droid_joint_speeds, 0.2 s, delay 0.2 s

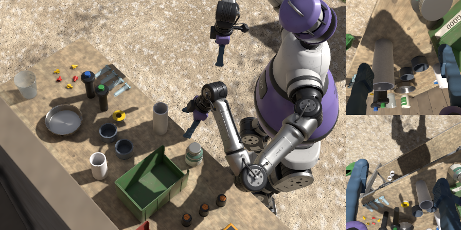R joints 128 6 -89 85 -53 98 -99, 375 33 315, 0 0 -100, 0 100 0, 100. L joints 73 51 -52 120 70 -107 60, 482 263 167, 40 3 -92, -6 100 1, 100. Torso joints 229. Camera 549 1290 1741, -1 -56 -83, -100 -4 4

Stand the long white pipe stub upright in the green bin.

[-0.07, 0.03, -0.05, 0.15, -0.06, -0.13, 0.06, 0.00, 0.15, -0.39, -0.31, -0.37, -0.15, 0.12, 0.12, 0.00, 0.061]
